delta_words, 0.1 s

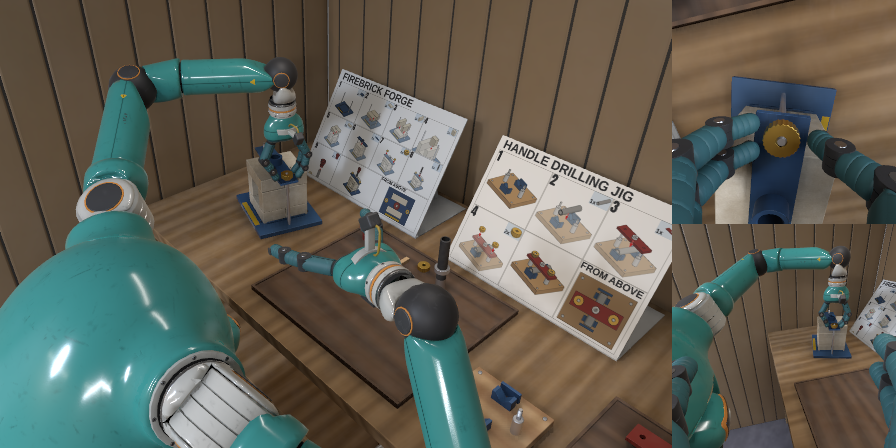R -15 533 738, -51 14 85, 86 1 51, 126, tips 0 -75 146, 12 74 147, -12 74 147. L -113 735 1272, 1 100 0, -89 1 -47, 35, tips 0 26 146, 12 -26 147, -12 -26 146. Base. Camera 895, 0 57 82, 100 0 0

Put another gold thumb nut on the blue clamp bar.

R right 0 L up 8 open 1t500500500i500499500m500500500
